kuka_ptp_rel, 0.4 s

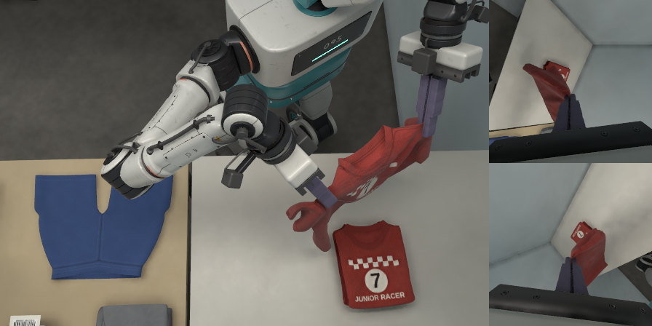R joints 116 62 -59 110 105 -99 -35, 430 -236 479, 56 30 -77, -82 7 -56, 3. L joints 132 25 -77 104 101 -87 -2, 424 -3 478, 57 -27 -77, 82 11 56, 3. Torso joints 343. Base. Camera 498 -447 1246, -25 15 -96, 54 84 -1

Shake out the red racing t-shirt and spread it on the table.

R: PTP_REL {A1 -0.05, A2 0.04, A3 -0.01, A4 -0.01, A5 -0.01, A6 0.00, A7 -0.06}
R: GRIP(0.8)
L: PTP_REL {A1 -0.09, A2 -0.03, A3 -0.06, A4 -0.07, A5 -0.07, A6 0.06, A7 -0.06}
L: GRIP(0.4)
SET_base({forward -68.5, left 0.1, turn_left -0.11})
